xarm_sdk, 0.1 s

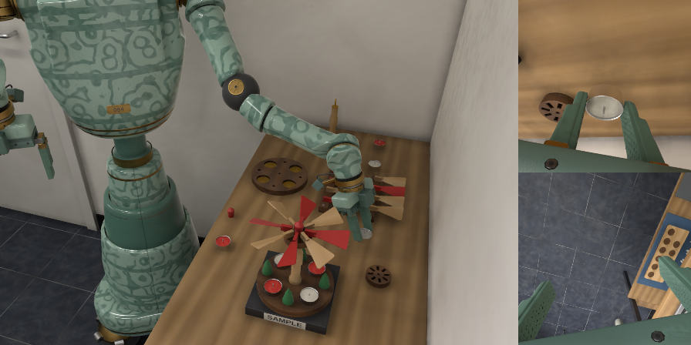R 469 -180 1100, 0 0 -100, 0 100 0, 110. L 533 549 857, 32 22 -92, -58 82 0, 37. Base. Camera 1282 119 1631, -79 18 -59, 22 97 0
right.set_servo_cartesian([469.1, -179.9, 1099.5, 180.0, -0.1, -180.0])
right.set_gripper_position(850)
left.set_servo_cartesian([532.6, 549.3, 857.3, -179.9, 23.0, -144.8])
left.set_gripper_position(284)
base.move(0.0, 0.0, 0.0)

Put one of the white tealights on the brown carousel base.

right.set_servo_cartesian([469.2, -179.4, 1099.7, 180.0, -0.1, -180.0])
left.set_servo_cartesian([531.3, 549.5, 858.7, -180.1, 22.9, -144.8])
left.set_gripper_position(262)
